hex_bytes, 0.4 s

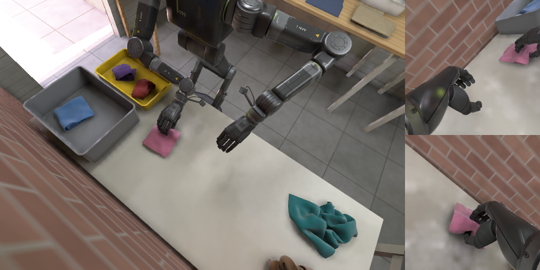R -100 860 425, -24 88 -41, -45 -47 -76, 43, tips 15 20 124, 21 77 125, 4 79 125, -13 76 122, -27 78 109. L 147 720 316, -16 98 -12, 79 20 58, 50, tips 15 -15 124, 21 -79 125, 4 -80 126, -13 -79 121, -27 -82 109. Base. Camera 892, 6 90 42, 100 -7 0

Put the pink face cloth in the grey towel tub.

807853839800800800B0B7EE7B38238017F18078007C380A8007CB8008007DA8008008008008008008007B1800800800800800800800800800800800800800800800800800800
